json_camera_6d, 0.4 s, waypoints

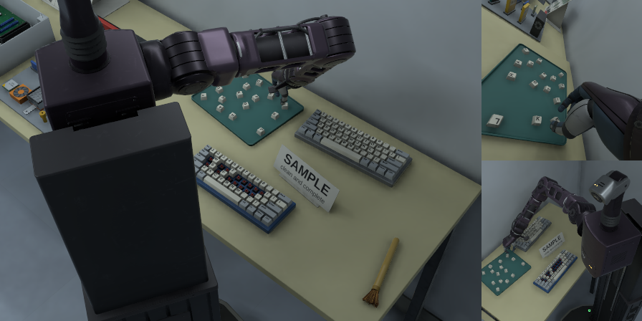R 107 -171 1697, 3 65 76, -36 -71 61, 10, tips 13 23 104, 13 56 105, 5 36 62, -8 34 55, -18 34 49. Base. Camera 1260, -2 -64 -76
{"arm": {"position": [0.107, -0.171, 1.697], "rotation": [-0.931, 0.293, -0.216, -0.363, -0.706, 0.608], "gripper": 0.010, "thumb": [0.013, 0.023, 0.104], "index": [0.013, 0.056, 0.105], "middle": [0.005, 0.036, 0.062], "ring": [-0.008, 0.034, 0.055], "little": [-0.018, 0.034, 0.049]}, "base": [0.000, 0.000, 0.000]}

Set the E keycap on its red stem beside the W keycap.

{"arm": {"position": [0.127, -0.183, 1.723], "rotation": [-0.997, -0.041, 0.068, 0.075, -0.763, 0.643], "gripper": 0.010, "thumb": [0.013, 0.024, 0.104], "index": [0.013, 0.055, 0.105], "middle": [0.006, 0.036, 0.062], "ring": [-0.008, 0.033, 0.055], "little": [-0.018, 0.034, 0.049]}, "base": [0.000, 0.000, 0.000]}
